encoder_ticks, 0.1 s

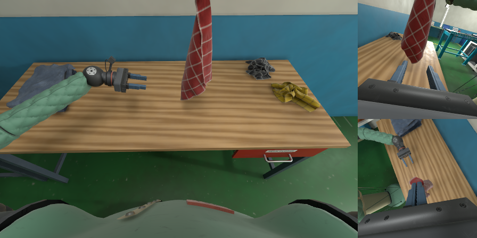R joints 94 42 -66 110 107 -84 -7, 704 -61 1371, 10 49 -87, 98 -19 0, 2. L joints 35 58 -47 113 130 -45 -71, 677 163 1020, 7 -97 -23, -100 -7 0, 51. Torso joints 746. Base. Head 0 54. Camera 135 2 1495, 58 0 -82, 0 -100 0
3123,2528,1300,3297,3264,1090,1963,2,2449,2707,1513,3337,3532,1538,1241,51,746,0,0,2048,2047,2666

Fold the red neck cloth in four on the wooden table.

3132,2533,1289,3314,3231,1102,2044,0,2450,2709,1491,3375,3511,1603,1265,51,747,0,0,2048,2049,2666
